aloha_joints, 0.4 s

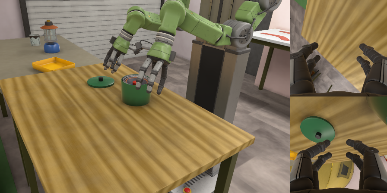R joints -7 -44 43 105 135 96 95, 405 -224 114, 42 -22 -88, 45 89 0, 37, tips 19 -27 146, 18 26 147, -18 27 146, -18 -27 147. L joints -13 -34 61 86 23 -108 73, 489 158 169, 42 11 -90, -79 -44 -43, 99, tips 19 58 146, 18 -57 147, -18 -57 147, -18 58 147. Torso joints 801. Camera 970 698 490, -59 -68 -44, -77 64 4
[-0.220, -0.597, 1.056, 1.498, 0.396, -1.877, 1.269, 0.78, 0.019, 0.058, 0.146, 0.018, -0.057, 0.147, -0.018, -0.057, 0.147, -0.018, 0.058, 0.147, -0.129, -0.775, 0.753, 1.833, 2.356, 1.676, 1.654, 0.30, 0.019, -0.027, 0.146, 0.018, 0.026, 0.147, -0.018, 0.027, 0.146, -0.018, -0.027, 0.147, 0.801]

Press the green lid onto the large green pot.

[-0.220, -0.597, 1.056, 1.497, 0.395, -1.877, 1.269, 0.79, 0.019, 0.058, 0.146, 0.018, -0.057, 0.147, -0.018, -0.057, 0.147, -0.018, 0.057, 0.147, 0.041, -0.767, 0.694, 1.827, 2.452, 1.553, 1.598, 0.30, 0.019, -0.027, 0.146, 0.018, 0.026, 0.147, -0.018, 0.027, 0.146, -0.018, -0.027, 0.146, 0.801]
